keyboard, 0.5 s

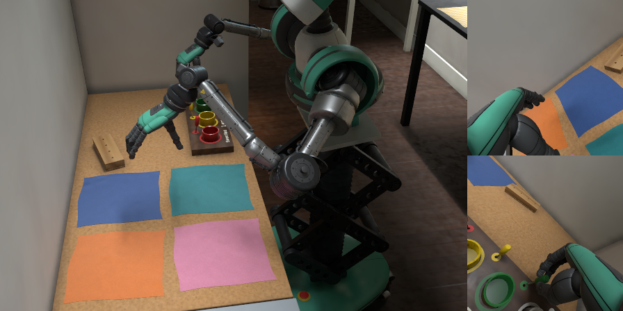R -170 849 1732, 0 100 0, -94 0 -35, 6, tips 15 35 124, 24 56 125, 7 57 125, -10 43 56, -22 42 51. L -207 736 1131, 0 100 0, 99 0 14, 96, tips 15 12 123, 21 -106 124, 4 -106 125, -12 -107 122, -28 -104 102. Base. Camera 1763, -1 56 83, 100 1 0

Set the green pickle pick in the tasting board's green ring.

R> d2 f10 x6
